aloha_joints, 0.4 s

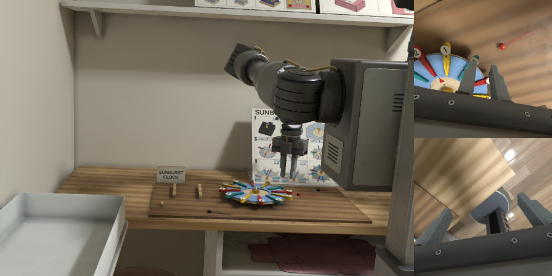R joints 134 43 -118 132 -71 26 -154, 403 -283 258, 0 0 -100, -50 -87 0, 110. L joints 100 15 -115 87 -68 12 -52, 565 147 85, -1 0 -100, -56 -83 0, 22. Torso joints 708. Camera -963 526 488, 98 -7 -19, -6 -100 5
[1.752, 0.262, -2.009, 1.514, -1.195, 0.202, -0.916, 0.20, 2.339, 0.744, -2.062, 2.305, -1.248, 0.447, -2.694, 1.00, 0.708]

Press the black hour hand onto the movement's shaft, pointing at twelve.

[1.682, -0.079, -2.025, 0.987, -1.240, 0.341, -0.828, 0.20, 2.340, 0.744, -2.062, 2.305, -1.248, 0.448, -2.694, 1.00, 0.708]
